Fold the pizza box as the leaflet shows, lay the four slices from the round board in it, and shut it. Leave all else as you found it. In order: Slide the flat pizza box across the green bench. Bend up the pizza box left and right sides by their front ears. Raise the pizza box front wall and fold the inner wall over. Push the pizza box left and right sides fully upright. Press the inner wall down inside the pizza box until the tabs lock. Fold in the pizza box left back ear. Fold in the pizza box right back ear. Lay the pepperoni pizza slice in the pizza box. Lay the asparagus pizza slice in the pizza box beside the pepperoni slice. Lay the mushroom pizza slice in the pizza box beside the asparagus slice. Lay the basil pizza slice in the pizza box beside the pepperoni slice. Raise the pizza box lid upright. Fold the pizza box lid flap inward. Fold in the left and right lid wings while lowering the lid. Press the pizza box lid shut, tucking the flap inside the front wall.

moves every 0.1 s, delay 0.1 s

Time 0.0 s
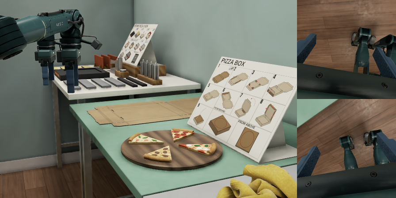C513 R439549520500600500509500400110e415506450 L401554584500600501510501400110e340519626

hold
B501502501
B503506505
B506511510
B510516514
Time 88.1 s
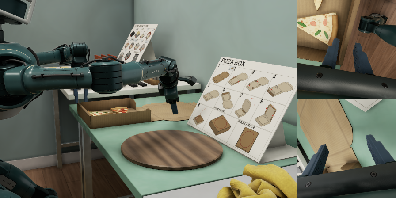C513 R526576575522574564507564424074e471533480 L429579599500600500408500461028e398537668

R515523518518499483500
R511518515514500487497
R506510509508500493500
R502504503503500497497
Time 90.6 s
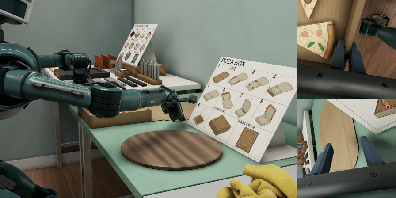C513 R533586582535549580524578442053e470550479 L430590598500600500408500462009e399543666

hold
L499500500500500499500
L499500499501500497500
L499499499502500494500
L499499499503500491500
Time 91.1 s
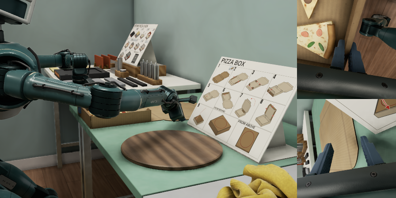C513 R533586582535549580524578442053e470550479 L430590598501600500408501462009e399542667

L499499499504500491500
L499499499503500492500
L499499500502500494500
hold
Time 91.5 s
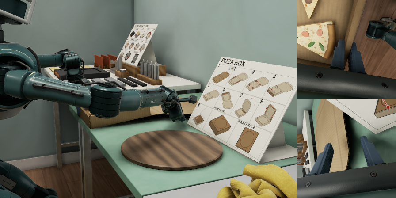C513 R533586582535549580524578442053e470550479 L429590597512599505408513462009e400542666

hold
hold
R503500516
R506500532e508498533
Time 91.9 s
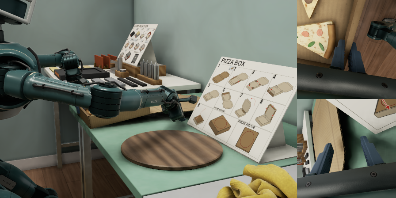C513 R533586582535549580524578442053e470550479 L429590597514599506409515462009e399541666

R507500537
R507499531499499499500
R501498518498495496500 L501499500500500499500
R496495506498490492500 L501500500500500500500
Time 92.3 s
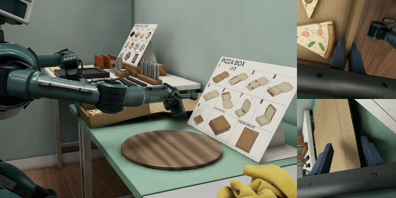C513 R536586596534549580525578442053e472550493 L429590597514599506409515462009e400542666

R492491499496484487500 L501500500499500503500
R488488497495479483494 L501500500497501506500
R485483495495478482500 L501500501496501508500
R482480493495478482500 L502500500497500508500
